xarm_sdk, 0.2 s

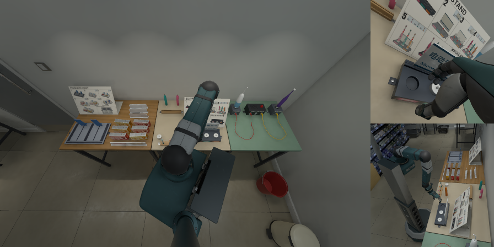R 84 -375 129, 0 0 -100, 3 -100 0, 60, tips 15 9 125, 24 84 125, 7 84 125. Base. Head -64 57. Camera -30 110 1098, 24 -48 -84, -90 -44 0
arm.set_servo_cartesian([84.0, -374.9, 128.6, -179.7, 0.0, 1.4])
arm.set_gripper_position(528)
arm.move_thumb(15.4, 9.3, 124.6)
arm.move_index(24.1, 83.9, 125.3)
arm.move_middle(6.6, 84.0, 125.1)
base.move(0.0, 0.0, 0.0)
head.move(-63.8, 57.4)

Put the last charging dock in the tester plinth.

arm.set_servo_cartesian([116.9, -333.1, 137.5, -179.3, 0.2, 6.9])
arm.set_gripper_position(532)
arm.move_thumb(15.5, 8.9, 124.6)
arm.move_index(24.1, 84.2, 125.3)
arm.move_middle(6.6, 84.2, 125.1)
